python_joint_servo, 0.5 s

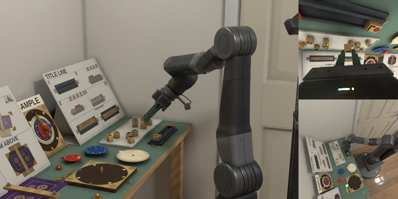R joints 45 12 90 41 59 -73, 439 -267 80, 66 14 -74, -21 98 0, 21. Torso joints 204. Base. Camera -9 1354 584, 25 -94 -25, -97 -26 0
arm.servo_j([0.779, 0.216, 1.574, 0.718, 1.023, -1.280])
arm.gripper.move(0.021)
torso.move(0.204)
base.move(0.000, 0.000, 0.000)

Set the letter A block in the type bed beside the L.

arm.servo_j([0.849, 0.390, 1.365, 0.690, 1.637, -1.930])
arm.gripper.move(0.000)
